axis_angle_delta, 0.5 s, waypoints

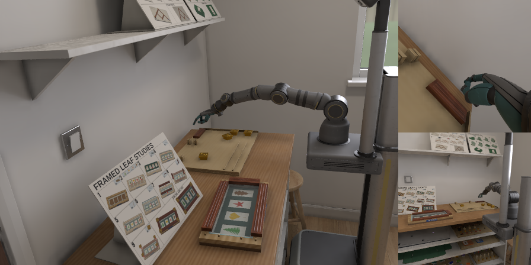R 757 -109 61, 25 0 -97, 97 0 25, 0, tips 27 66 79, 24 93 102, 4 34 54. Base. Camera 175 1564 702, 32 -88 -36, -95 -32 -7

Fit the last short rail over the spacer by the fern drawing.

position: 0.1 -0.3 -1.5; rotation: -0.23 -0.25 -0.94 0.4; gripper: 0.0; thumb: 0.0 0.0 0.0; index: 0.0 0.0 0.0; middle: 0.0 0.0 0.0
base: 0.0 0.0 0.0
